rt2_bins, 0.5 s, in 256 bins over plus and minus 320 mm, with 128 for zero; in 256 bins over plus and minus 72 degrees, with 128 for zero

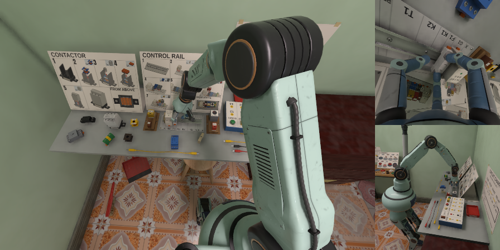R 460 281 44, 1 27 -96, 2 96 27, 39, tips 0 -26 145, 25 13 146, -25 13 146. Base. Camera 39 213 673, 51 2 -86, 4 -100 0

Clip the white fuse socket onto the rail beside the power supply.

0 127 130 125 128 128 128 212 128 128 128 128 128 128 128 128 128 128 128 128
